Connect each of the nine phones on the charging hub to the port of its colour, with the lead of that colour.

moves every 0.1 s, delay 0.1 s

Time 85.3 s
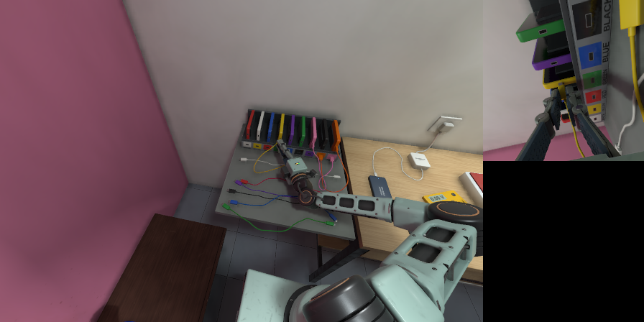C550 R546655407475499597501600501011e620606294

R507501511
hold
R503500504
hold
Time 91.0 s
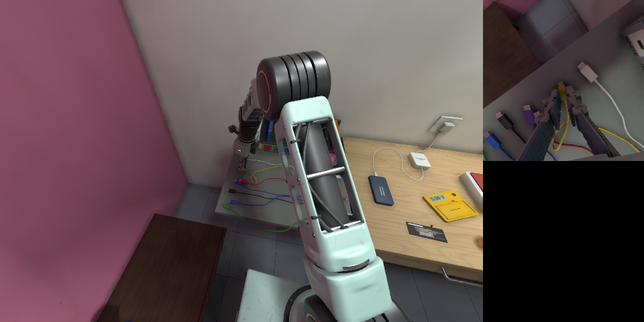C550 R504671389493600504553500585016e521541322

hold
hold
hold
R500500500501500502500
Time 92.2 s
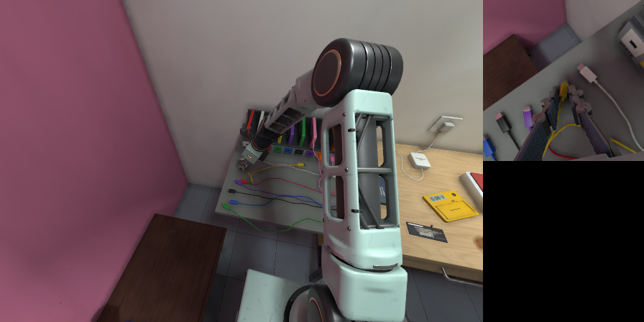C550 R505671388467592521553500585020e546537322

R503501498508500515500
R503500499508500514500
R502500500508500513500
R501500500506499510500
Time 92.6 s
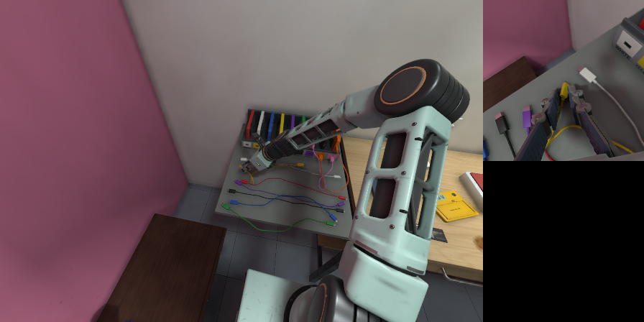C550 R506671387449580532553500585020e577547321

R500501499504499508500
R500501499503500505500
R501502500
R500503500
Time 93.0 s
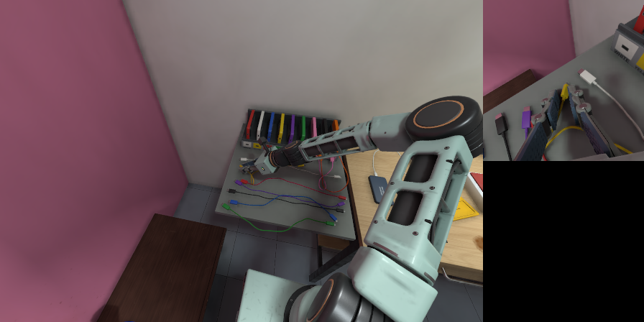C550 R507671387440571537553500585019e593559318

hold
hold
hold
hold
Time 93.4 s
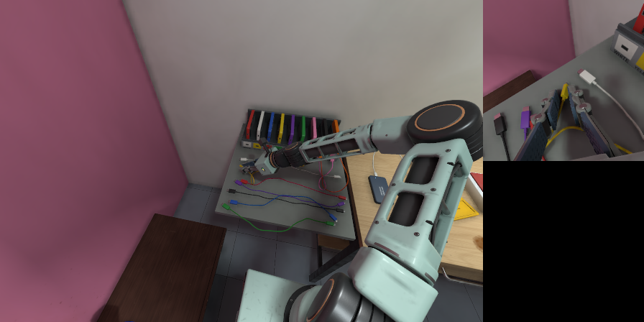C550 R507671387440571538553500585020e594561318

R501501501500500500490
R501500501500500500490
R501500501500500500483
hold
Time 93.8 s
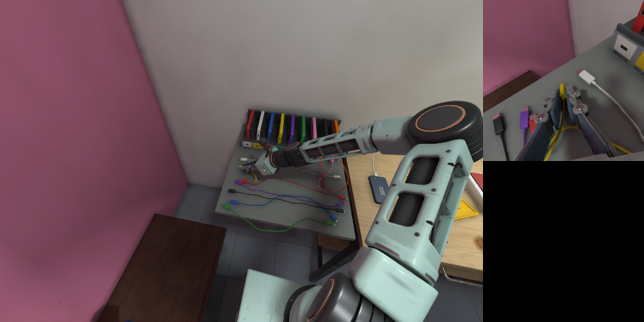C550 R507671387440571538553500585010e594561317

hold
hold
R500499500
hold
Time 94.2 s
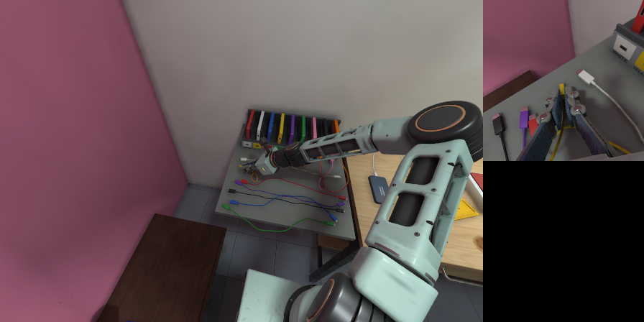C550 R507671388440571538553500585007e594561317

R499497500
R499488499500502500500
R499477499500504500500
R498472497502509501500
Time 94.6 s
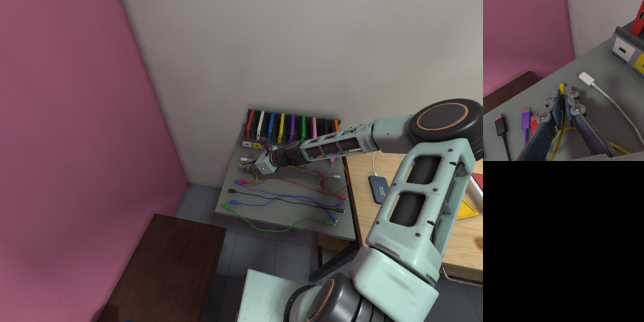C550 R507669387440571538554500584007e594559316

R498472497504514502500
R501471497505516502500e517498482
R505472498504517502500
R511476499504518502500
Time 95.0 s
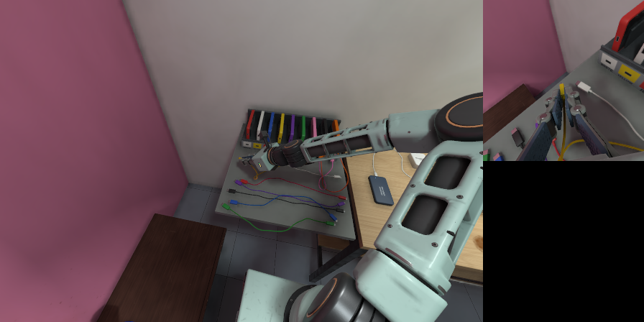C550 R507654386449567554571497570007e599552308

R517481501505517502500
R522489504505517502500
R525495505504518502500
R525499505504517502500e515524498
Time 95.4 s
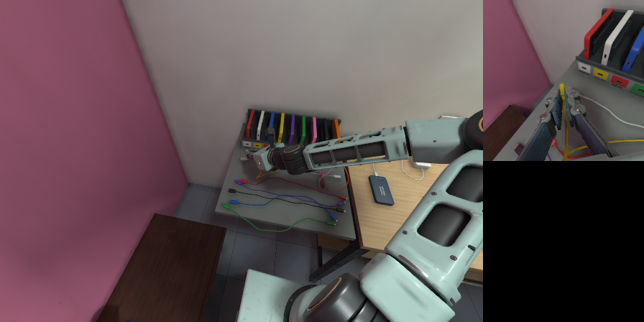C550 R514647387463562569586495551007e603554305

R526502505505517502500e514527500
R525503505505518502500e508525504
R525503506505518502500e504523506
R525503506504518501500e502521508
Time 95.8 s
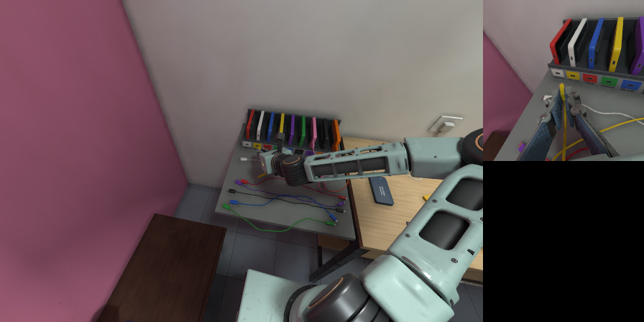C550 R525647389480556581596496526007e609564304

R525504507504518501500e500520510
R525504509505518502500
R524504510505517502500
R520507512504516501500
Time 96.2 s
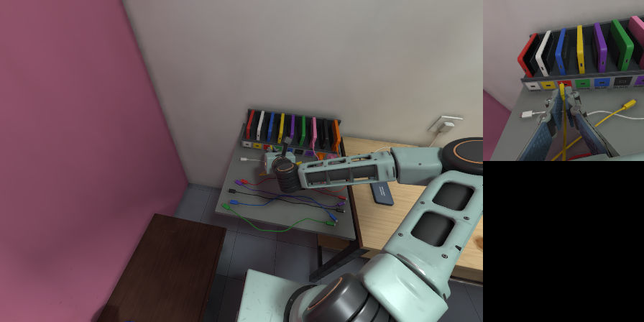C550 R536649392502550587600498500007e609574308

R515510515503514501500
R509510517502509501500e492517512
R505509516e496512506
R502505510
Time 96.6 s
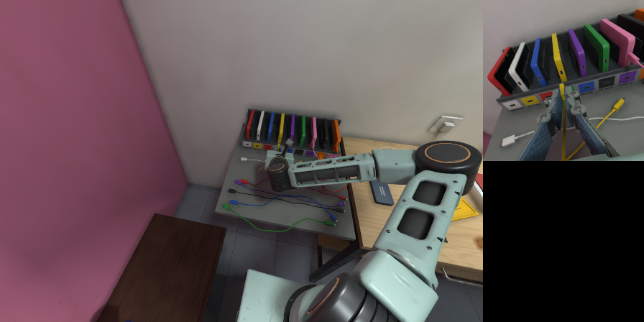C550 R543653399518546587598500479007e605582314

hold
hold
hold
hold
R502498507
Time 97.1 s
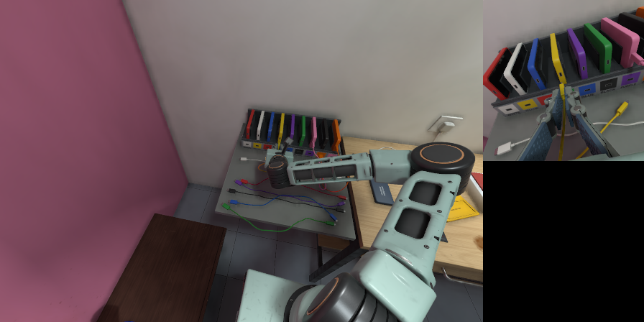C550 R544653401518546587598500479007e605582314

R503497513
R503498513
R502499509
R501500505
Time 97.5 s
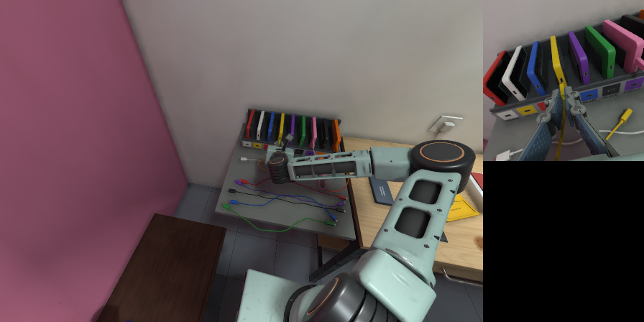C550 R545653405518546587598500479007e604581315

R501500503
R501500503e502502499
R501500504e502502499
R501500506e499501501
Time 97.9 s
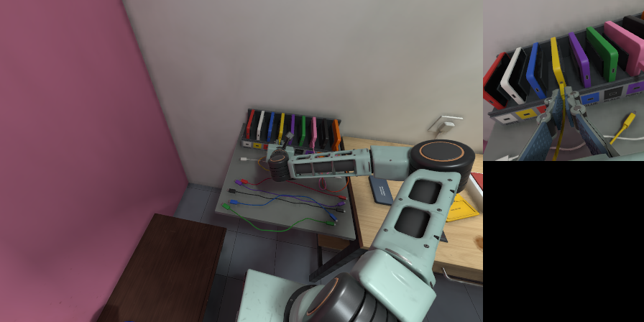C550 R545653407518546587598500480007e604581315

R501499507e498500502
R501499507e498500502
R502499507e499501501
R502499508
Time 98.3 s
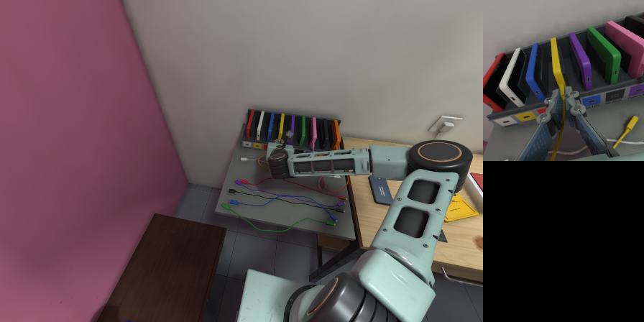C550 R545653409518547587598500480007e604582316

R502499508502500499500
hold
hold
R502499505501500500517
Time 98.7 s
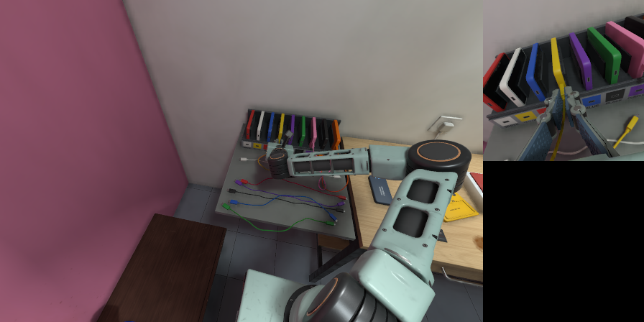C550 R545653409518546587598500479007e604582316

R501499503
R500500501500500500500
R498500496
R497495491
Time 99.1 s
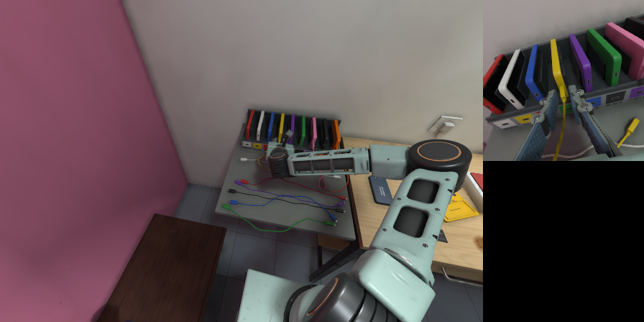C550 R545653409518546587598500479024e604581316

R497490485
R496485477500502500500e502492496
R494482472499505501500e499493499
R492481469497510502500e490492507
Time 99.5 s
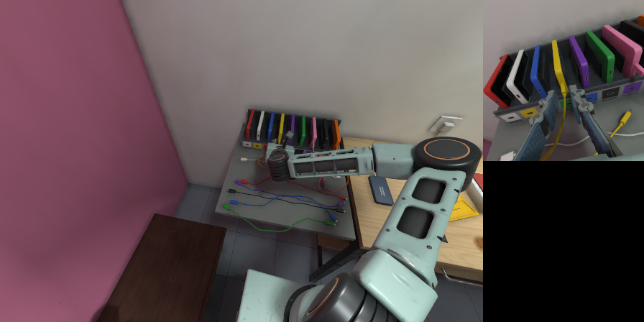C550 R544648401520547586597500478024e604577314

R491479468496515503500e484494514
R493476470495517503500e480495516
R497475473495518503500e477485515
R511486485495518503500e483475507
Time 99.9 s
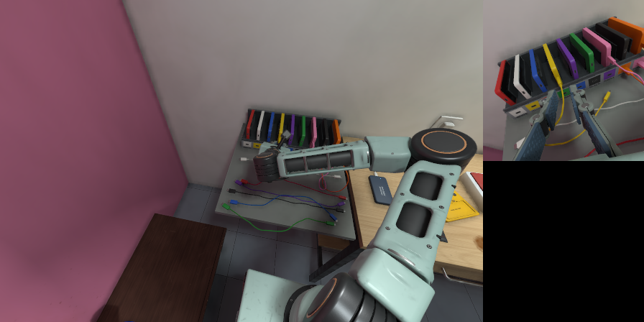C550 R541639389533552579592503460024e599575318

R526500498496518503500e490475500
R534511507496518503500e498490499
R534516511496518504500
R533521513495517504500
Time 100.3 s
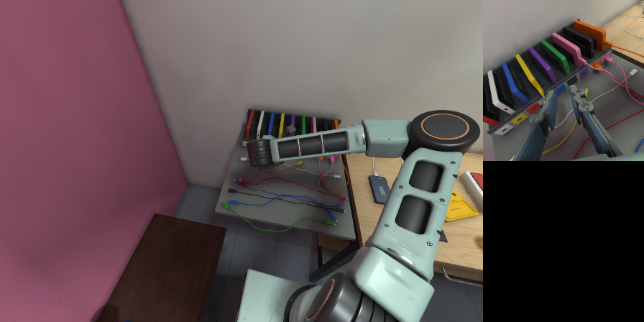C550 R550637387549558565578504438024e595567320

R530523512495517503500
R525527511496517503500e498522508
R520532509496516503500
R513533505496515503500e487513512
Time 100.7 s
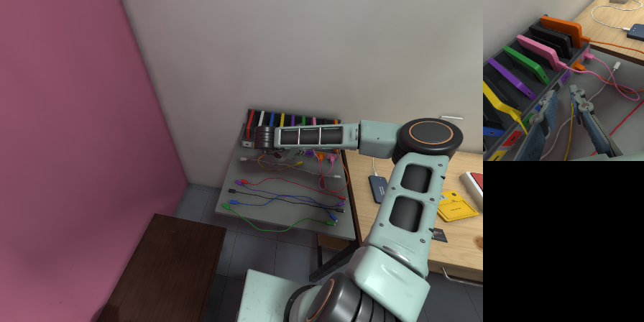C550 R563648392560566545559502419024e594574322

R506529503497513503500e483508513
R502523502499509502500
R501519501499506502500
R500511500
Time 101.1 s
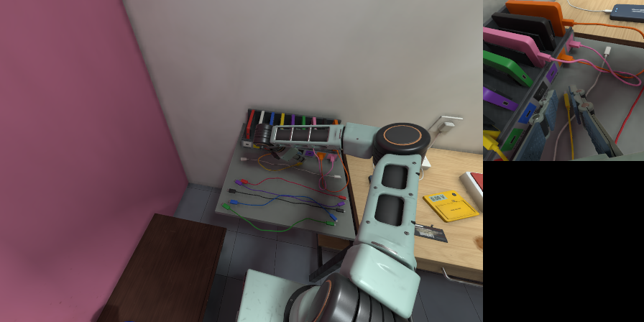C550 R567661394565570530541500409024e589580327

hold
hold
hold
R501505502
